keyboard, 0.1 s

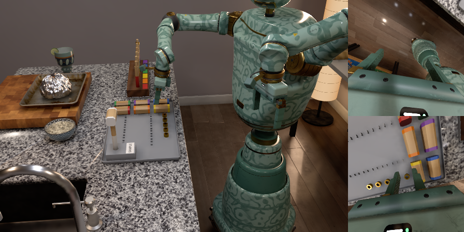R -92 748 1387, -20 98 1, 0 -1 100, 32. L 273 564 934, 0 100 0, -34 0 94, 110. Base. Camera 837, -1 52 86, 100 2 0

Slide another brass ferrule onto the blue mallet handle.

R> d5 f4 s23
